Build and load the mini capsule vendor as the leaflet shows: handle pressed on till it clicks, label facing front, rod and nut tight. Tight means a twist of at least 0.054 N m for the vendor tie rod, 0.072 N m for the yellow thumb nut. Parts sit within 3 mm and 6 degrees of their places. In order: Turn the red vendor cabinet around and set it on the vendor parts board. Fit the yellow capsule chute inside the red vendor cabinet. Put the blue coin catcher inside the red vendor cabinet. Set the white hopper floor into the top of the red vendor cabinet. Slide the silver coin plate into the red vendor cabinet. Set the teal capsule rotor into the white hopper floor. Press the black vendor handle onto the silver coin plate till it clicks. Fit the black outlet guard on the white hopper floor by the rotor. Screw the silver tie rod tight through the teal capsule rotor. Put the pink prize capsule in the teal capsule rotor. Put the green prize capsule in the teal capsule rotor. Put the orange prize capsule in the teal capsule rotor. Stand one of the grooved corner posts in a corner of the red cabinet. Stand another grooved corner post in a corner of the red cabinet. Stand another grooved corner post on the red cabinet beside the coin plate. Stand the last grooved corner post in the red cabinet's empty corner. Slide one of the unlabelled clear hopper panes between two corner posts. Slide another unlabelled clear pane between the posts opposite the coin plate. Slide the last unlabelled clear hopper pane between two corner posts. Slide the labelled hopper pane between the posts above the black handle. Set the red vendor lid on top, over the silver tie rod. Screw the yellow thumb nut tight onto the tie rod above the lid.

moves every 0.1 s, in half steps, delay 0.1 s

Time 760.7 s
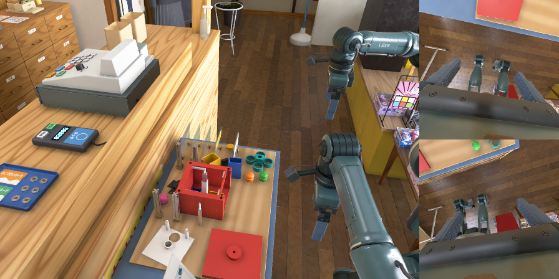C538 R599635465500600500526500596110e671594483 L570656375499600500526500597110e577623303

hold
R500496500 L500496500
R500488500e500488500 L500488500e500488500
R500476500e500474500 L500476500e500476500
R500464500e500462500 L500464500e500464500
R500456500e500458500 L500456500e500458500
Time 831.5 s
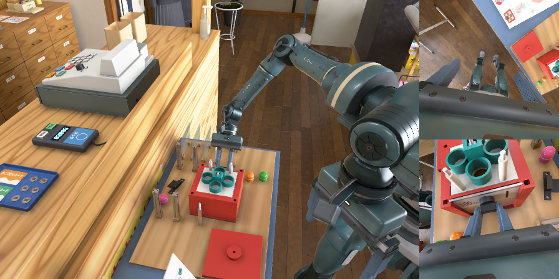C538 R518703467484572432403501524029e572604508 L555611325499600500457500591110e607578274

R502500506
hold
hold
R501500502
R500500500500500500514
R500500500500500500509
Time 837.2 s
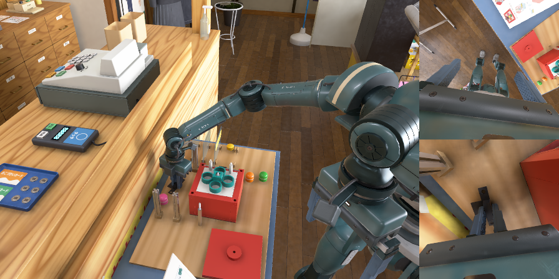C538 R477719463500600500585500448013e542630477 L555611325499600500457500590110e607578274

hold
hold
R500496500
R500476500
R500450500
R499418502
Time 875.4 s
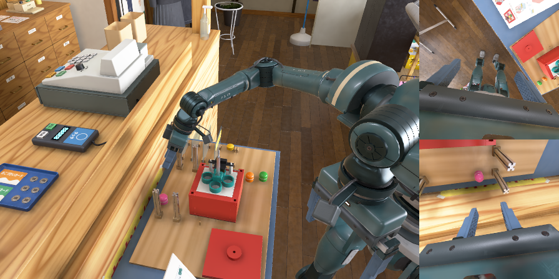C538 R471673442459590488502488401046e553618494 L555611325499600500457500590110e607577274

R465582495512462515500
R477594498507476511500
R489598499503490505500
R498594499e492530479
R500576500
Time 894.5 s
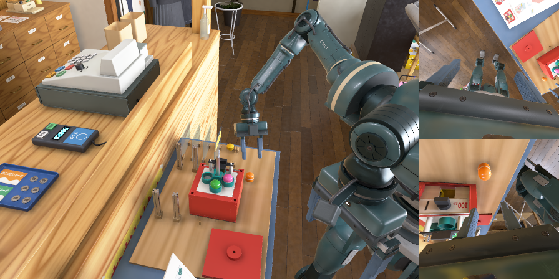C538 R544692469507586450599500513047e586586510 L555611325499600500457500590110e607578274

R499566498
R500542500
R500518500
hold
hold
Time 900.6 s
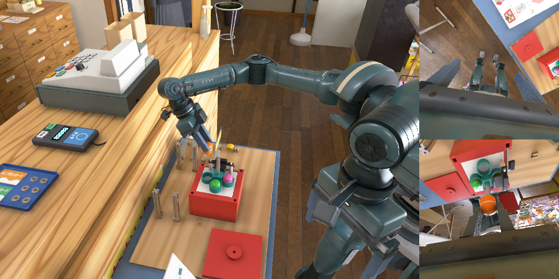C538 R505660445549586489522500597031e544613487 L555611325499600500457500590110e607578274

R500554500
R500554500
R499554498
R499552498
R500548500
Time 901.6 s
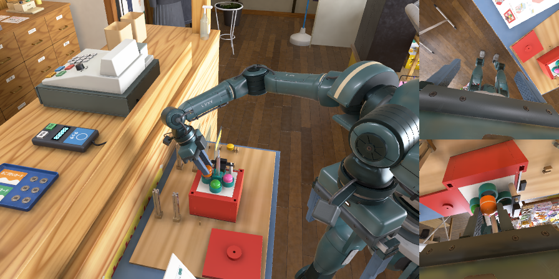C538 R505683445549587489522500597031e544619484 L555611325499600500457500590110e607578274

R501512502
R501524504
R503530503
R502526501
R500516500
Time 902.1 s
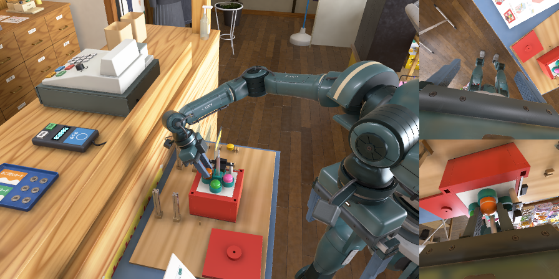C538 R506687446549587489522500597031e544621484 L555611325499600500457500590110e607578274

hold
hold
R500500500
R500500500500502500515
R500500500500502500510
hold
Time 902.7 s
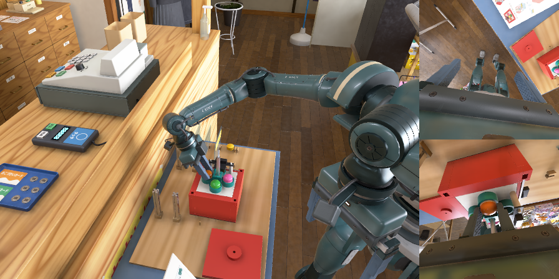C538 R506689446549587489523500597036e544621484 L555611325499600500457500590110e607578274

hold
R500496500
R498476499
R491454496501500502500
R474446488503498510500
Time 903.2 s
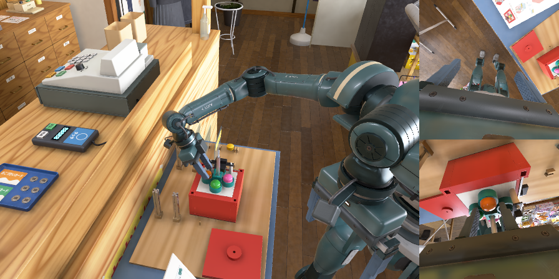C538 R505687446549587489523500597041e544621484 L555611325499600500457500590110e607578274

R453454478505498517500
R422478463505500526500
R398502453507500533489
R382516445509500541500
R377520442509500543500
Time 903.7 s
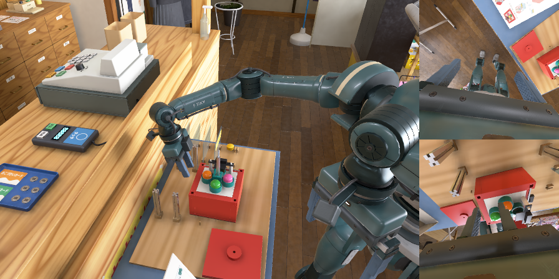C538 R490679439532594493523500597036e538619477 L555611325499600500457500590110e607578274

R391518449508500539500
R411516460507500533500
R441518474504500522500
R467520486503500512500
R486516495502500506500
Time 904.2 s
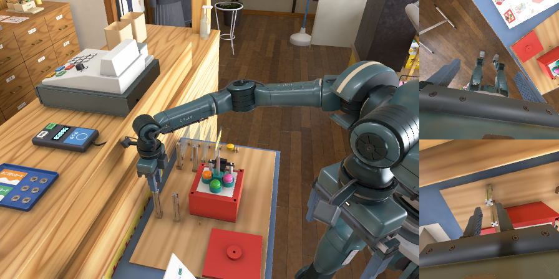C538 R464683427503600499522500597030e530620459 L555611325499600500457500590110e607578274

hold
hold
R500500500
R500502500
R503516503
R506532509500502500500
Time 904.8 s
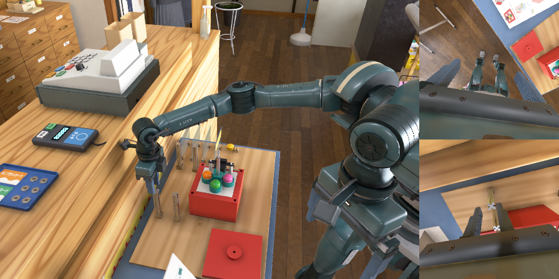C538 R463685426500600500522500597030e530621458 L555611325499600500457500591110e607578274

R504544507
R501544502
R500530500
hold
hold
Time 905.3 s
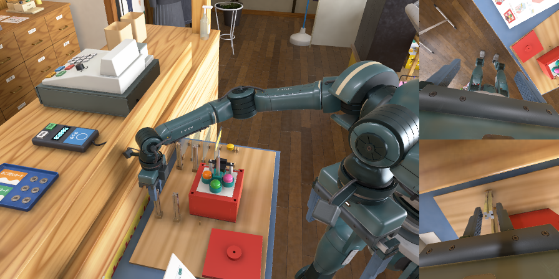C538 R463694428501600500523500597030e531625457 L555611325499600500457500590110e607578274

R502500499500500500471
hold
hold
hold
hold
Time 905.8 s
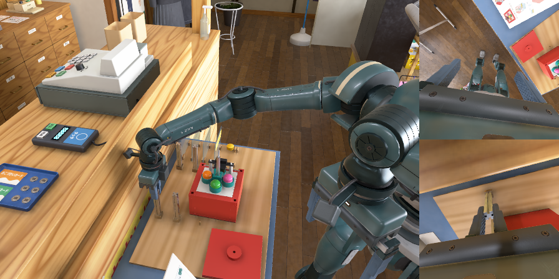C538 R464694428500600500523500597016e531625457 L555611325499600500457500590110e607578274

hold
R500496500
R500478500
R500452500
R500422500
R501400502
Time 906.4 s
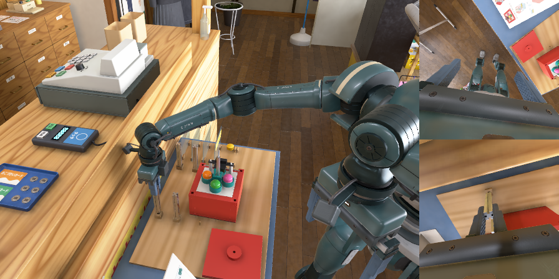C538 R464690428500600500523500597015e530623459 L555611325499600500457500590110e607578274

R502388501
R507388502
R521404503502500499500
R539430506
R563458510500500500500
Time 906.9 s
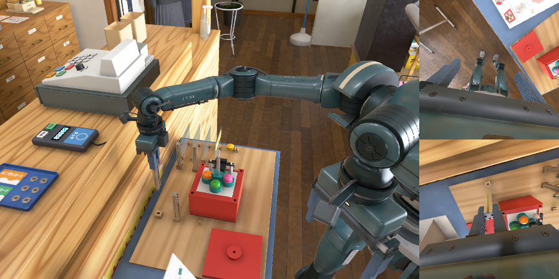C538 R466661428500600501523499597015e530612464 L555611325499600500457500590110e607578274

R582480511
R595502514e543494575
R594516512
R573530509
R545538505
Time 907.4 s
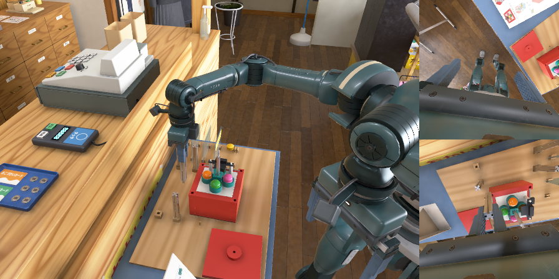C538 R486658431499600500523500597015e540610482 L555611325499600500457500591110e607578274

R521544501
R506540500
R500524500
R500510500
hold
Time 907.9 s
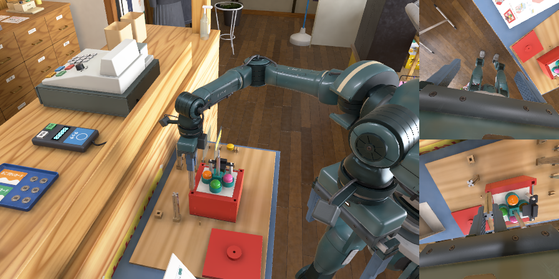C538 R492667431501600500523500597015e543612486 L555611325499600500457500590110e607578274

hold
hold
R499506498
R501514498501502502500
R501516498
R502514499
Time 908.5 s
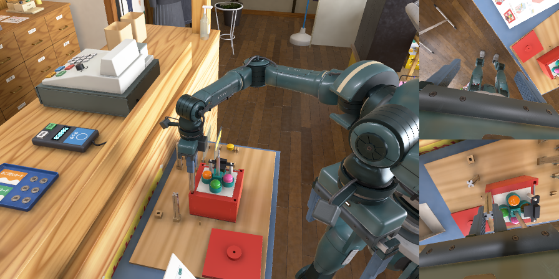C538 R492669431500600501524500597015e543613485 L555611325499600500457500590110e607578274

hold
R500504500
hold
hold
R500508500
R500516500
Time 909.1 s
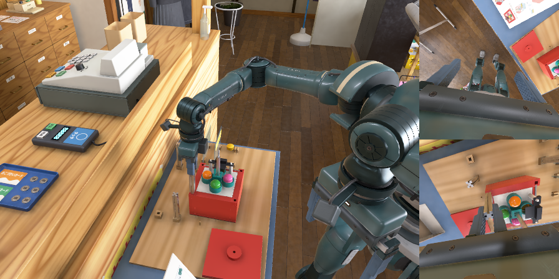C538 R492671431500600500524500597015e543613486 L555611325499600500457500590110e607578274

R500514500
hold
hold
R500500500500500500514
R500500500500500500509
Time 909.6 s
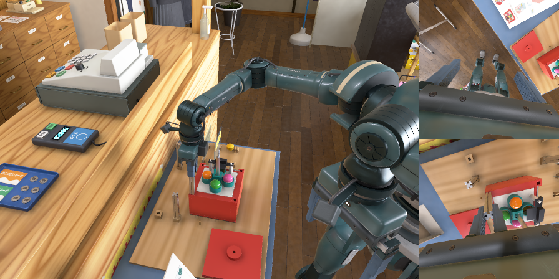C538 R493673431500600501524500597016e543614485 L555611325499600500457500590110e607578274

hold
hold
R500496500
R500476500
R498454499
